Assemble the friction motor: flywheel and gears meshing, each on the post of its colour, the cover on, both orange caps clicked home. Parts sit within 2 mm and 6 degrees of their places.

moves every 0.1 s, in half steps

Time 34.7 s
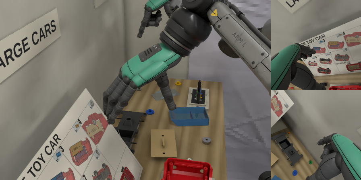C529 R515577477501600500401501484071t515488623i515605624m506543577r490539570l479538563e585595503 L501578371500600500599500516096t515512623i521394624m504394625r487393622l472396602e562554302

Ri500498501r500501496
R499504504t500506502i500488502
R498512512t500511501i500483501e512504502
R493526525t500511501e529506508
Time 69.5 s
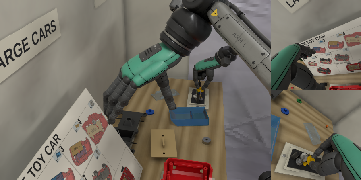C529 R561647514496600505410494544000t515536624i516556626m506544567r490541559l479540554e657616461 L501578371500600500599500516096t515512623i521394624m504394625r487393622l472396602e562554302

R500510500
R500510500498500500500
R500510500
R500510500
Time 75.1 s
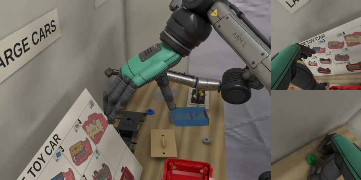C529 R480661508483598494470500595022t517521606i517573607m506544574r490540566l478539560e580622471 L501578371500600500599500516096t515512623i521394624m504394625r487393622l472396602e562554302

R488530498
R496516501t500504500i500495500
Rt500502500i501495500
Ri501495500
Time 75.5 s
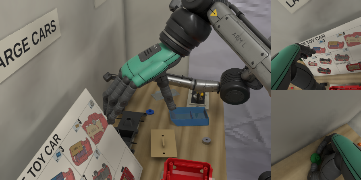C529 R479664508483598494469500595014t517526606i517566607m506544574r490540566l478539560e579622470 L501578371500600500599500516096t515512623i521394624m504394625r487393622l472396602e562554302

Rt500502500i500495500
Rt500499500i500499500
Rt500502499i500498499m500500498r500500498l501500498
R500500500m500500497r500500497l501500497
R500490500t500504499i500497499m500500497
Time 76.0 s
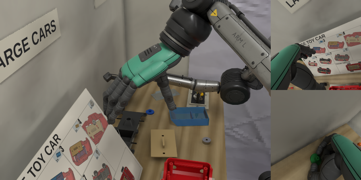C529 R479664508483598494470500595014t517526607i517565608m506544572r490540565l479539558e579622470 L501578371500600500599500516096t515512623i521394624m504394625r487393622l472396602e562554302

R500476500m500500497r500500497l500500497
R500452500i501496499m500500497r500500497
R506430501t500502499m500500497l500501498
R535422505500498500500r500501498
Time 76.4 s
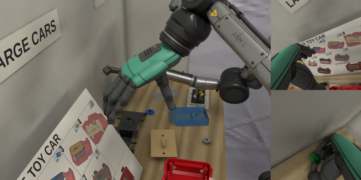C529 R479655508483598494470500595013t517526607i518565608m506544569r490540561l479539555e578622471 L501578371500600500599500516096t515512623i521394624m504394625r487393622l472396602e562554302

R564428508500494500500i500497499
R570452509500482500500e565512532
R560474508500468500500
R560490508500460498500
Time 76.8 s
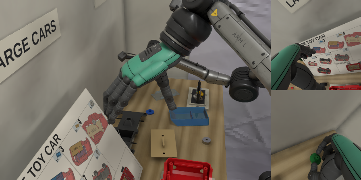C529 R491645509483598493459500591013t517527607i517565608m506544568r490541560l479540555e590624476 L501578371500600500599500516096t515512623i521394624m504394625r487393622l472396602e562554302

R566494510500458498500
R576494512500458500500
R586496513500460500500i501496498r500501500
R592498512500460500500
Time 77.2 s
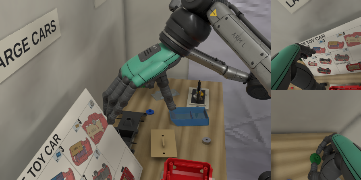C529 R506644511486598488434500575013t517527607i517565608m506544568r490541560l479540555e608625480 L501578371500600500599500516096t515512623i521394624m504394625r487393622l472396602e562554302

R594500512500460500500
R594500512500460500500m500500499r500500499l500500499
R595502514500458500500
R593500514500458500500
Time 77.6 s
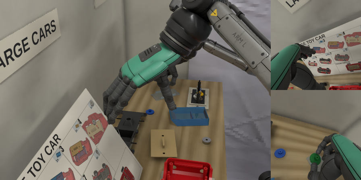C529 R526644513490598485415499553013t517527607i518565608m506544567r490541560l478540554e627622481 L501578371500600500599500516096t515512623i521394624m504394625r487393622l472396602e562554302

R592500512500460500500
R594500512500460498500
R592502512500460498500
R580502512500460498500
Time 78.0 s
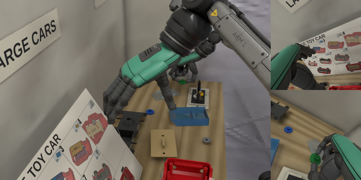C529 R545644516495598483404500528013t517527607i518565608m506544567r490541559l478540554e641617479 L501578371500600500599500516096t515512623i521394624m504394625r487393622l472396602e562554302

R566504508500464500500
R551508507500474500500
R543512506500484498500
R527516503
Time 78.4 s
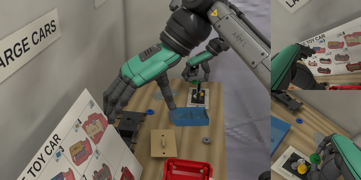C529 R557645517498598483400500508013t517527607i518565608m506544567r490541559l478540554e647615478 L501578371500600500599500516096t515512623i521394624m504394625r487393622l472396602e562554302

R512518500r500500501
R504512499m500500501l501500501
R500504500
hold
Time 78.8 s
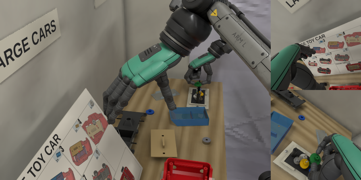C529 R558648517499598482400500508013t517527607i518565608m506544568r490541560l479540555e648615477 L501578371500600500599500516096t515512623i521394624m504394625r487393622l472396602e562554302

hold
R500500500498500502500
R498502500497500506500
R498504502497500506500
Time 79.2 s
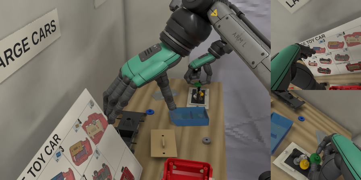C529 R558648517496598481400498508013t517527607i518565608m506544568r490541560l479540555e648615476 L501578371500600500599500516096t515512623i521394624m504394625r487393622l472396602e562554302

R500506502499500504500
R500508500
R500510498
R500512500
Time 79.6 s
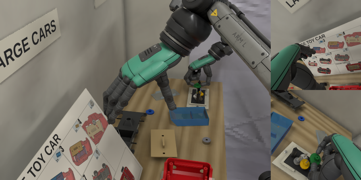C529 R558650518495598481400496508013t517527607i518565608m506544568r490541560l479540555e648616475 L501578371500600500599500516096t515512623i521394624m504394625r487393622l472396602e562554302

R500500500
hold
hold
hold
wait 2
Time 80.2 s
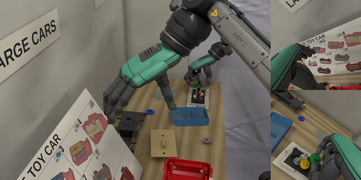C529 R558649518495598481400497508013t517527607i518565608m506544568r490541560l479540555e648616475 L501578371500600500599500516096t515512623i521394624m504394625r487393622l472396602e562554302

R500494500
R500488500
hold
hold
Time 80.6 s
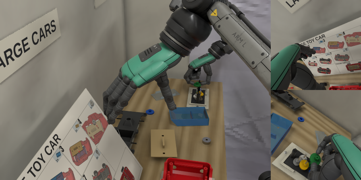C529 R558648518495598481400496508013t517527607i518565608m506544568r490541560l479540555e648616476 L501578371500600500599500516096t515512623i521394624m504394625r487393622l472396602e562554302

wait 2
R502500500500500498500
R502502500
R502504500502500498500
R500506500
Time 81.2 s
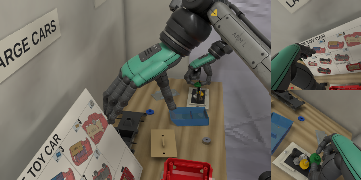C529 R558648518496598481400498508013t517527607i518565608m506544568r490541560l479540555e648615476 L501578371500600500599500516096t515512623i521394624m504394625r487393622l472396602e562554302

R500508498
R500510500
R500510500
R500510500
